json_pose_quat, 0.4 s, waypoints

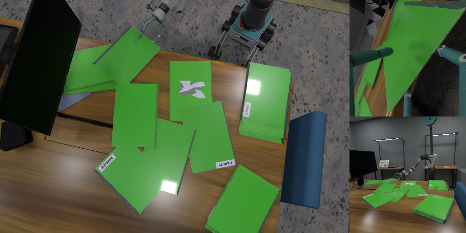R 753 -486 19, 95 -12 -29, -29 4 -96, 65, tips 0 -38 199, 33 20 199, -34 20 199. Base. Camera 1372 109 1418, -21 -12 -97, -52 85 1
{"arm": {"position": [0.753, -0.486, 0.019], "rotation": [0.392, -0.530, 0.605, -0.446], "gripper": 0.065, "thumb": [0.000, -0.038, 0.199], "index": [0.033, 0.020, 0.199], "middle": [-0.034, 0.020, 0.199]}, "base": [0.000, 0.000, 0.000]}

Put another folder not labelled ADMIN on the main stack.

{"arm": {"gripper": 0.049, "thumb": [0.000, -0.011, 0.194], "index": [0.033, 0.019, 0.200], "middle": [-0.034, 0.019, 0.199]}}
